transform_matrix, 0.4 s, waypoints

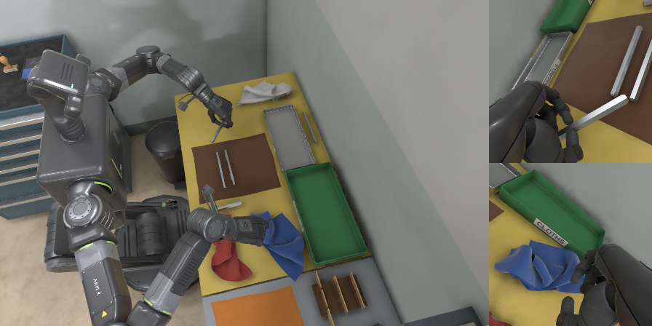R 441 -320 131, -1 0 -100, 100 0 -1, 9, tips 17 30 107, 18 64 108, 7 43 74, -10 40 66, -21 39 59. L 442 151 62, 0 0 -100, -79 61 0, 1, tips 18 -34 106, 19 -57 108, 6 -45 64, -11 -43 56, -22 -42 51. Base. Camera 407 -621 1037, 7 51 -86, 97 -23 -6
right matrix: -0.003 1.000 -0.006 0.441 1.000 0.003 0.001 -0.320 0.001 -0.006 -1.000 0.131; gripper: 0.009; thumb: 0.017 0.030 0.107; index: 0.018 0.064 0.108; middle: 0.007 0.043 0.074; ring: -0.010 0.040 0.066; little: -0.021 0.039 0.059
left matrix: -0.610 -0.793 0.002 0.442 -0.793 0.610 0.003 0.151 -0.004 0.000 -1.000 0.062; gripper: 0.001; thumb: 0.018 -0.034 0.106; index: 0.019 -0.057 0.108; middle: 0.006 -0.045 0.064; ring: -0.011 -0.043 0.056; little: -0.022 -0.042 0.051
base: 0.000 0.000 0.000

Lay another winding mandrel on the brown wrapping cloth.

right matrix: -0.003 1.000 -0.006 0.441 1.000 0.003 0.001 -0.320 0.001 -0.006 -1.000 0.130; middle: 0.007 0.043 0.073; ring: -0.010 0.040 0.065
left matrix: -0.152 -0.988 0.002 0.425 -0.988 0.152 0.000 0.027 0.000 -0.002 -1.000 0.060; gripper: 0.000; thumb: 0.019 -0.039 0.104; index: 0.020 -0.052 0.105; little: -0.022 -0.042 0.052
